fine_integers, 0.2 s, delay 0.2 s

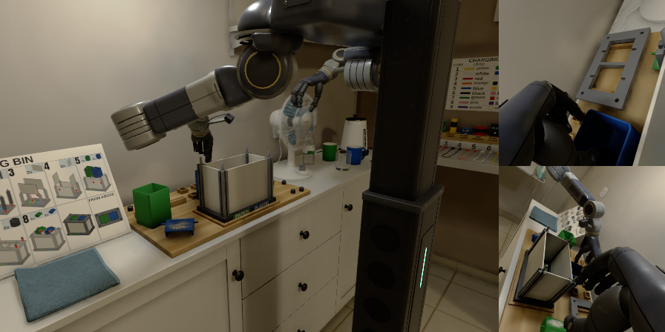R 340 -286 355, 10 29 -95, 30 90 31, 42, tips 15 18 124, 21 75 125, 4 75 125, -12 76 122, -28 78 110. L 548 15 168, 3 -5 -100, -75 66 -6, 25, tips 15 -19 125, 15 -75 125, 6 -44 74, -10 -40 66, -21 -39 60. Base. Camera -317 658 449, 69 -67 -27, -70 -71 -2
34028,-28598,35474,4863,30144,4782,4229,1478,1815,12440,2106,7543,12544,401,7545,12545,-1244,7617,12152,-2758,7791,10958,54826,1548,16802,-12828,28628,-924,2496,1463,-1922,12458,1523,-7471,12544,605,-4364,7410,-975,-3987,6588,-2121,-3908,5962,0,0,0

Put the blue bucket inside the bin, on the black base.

34062,-28626,35458,4864,30144,4784,4240,1452,1801,12454,2104,7547,12542,398,7608,12545,-1245,7600,12148,-2752,7776,10959,54876,1537,14279,-12813,28627,-916,2455,1466,-1937,12440,1485,-7402,12480,595,-4374,7462,-1013,-3988,6591,-2060,-3896,5917,6,-6,-2
